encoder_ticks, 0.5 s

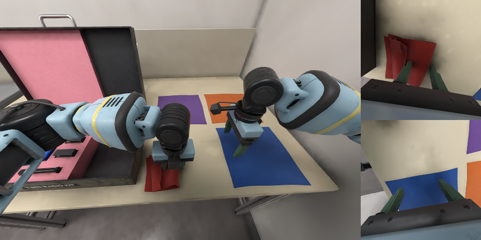R joints 114 43 -75 115 89 -101 -21, 461 -179 74, 0 1 -100, 100 6 0, 90. L joints 116 17 -88 114 86 -96 102, 395 24 23, 0 5 -100, 10 -99 -5, 45. Torso joints 339. Base. Head 0 45. Camera 218 0 421, 71 0 -71, 0 -100 0
3346,2537,1194,3362,3062,902,1803,90,3369,2244,1049,3347,3023,961,3212,45,339,0,0,2048,2048,2561

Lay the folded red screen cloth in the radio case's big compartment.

3346,2537,1194,3362,3062,901,1804,90,3361,2247,1042,3347,3012,967,3210,45,339,0,0,2048,2048,2561
